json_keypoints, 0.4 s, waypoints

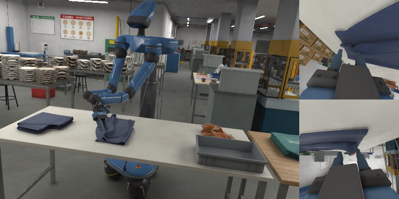R 414 62 61, -43 72 -55, -79 -60 -16, 43. L 647 371 68, 3 62 -78, -95 -21 -21, 43. Base. Camera 1501 1622 687, -69 -68 -25, -71 70 8
{"right": {"points": [465.3, -23.5, 127.3, 438.7, 81.1, 66.1, 389.2, 43.7, 56.0]}, "left": {"points": [643.1, 295.9, 161.5, 617.2, 363.8, 61.0, 677.1, 377.3, 74.4]}, "base": [0.0, 0.0, 0.000]}

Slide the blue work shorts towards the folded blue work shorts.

{"right": {"points": [471.3, -39.5, 164.2, 459.9, 63.0, 92.8, 404.9, 18.5, 75.0]}, "left": {"points": [640.7, 286.0, 197.1, 618.5, 340.4, 86.4, 685.8, 359.7, 106.2]}, "base": [0.1, 0.1, 0.000]}
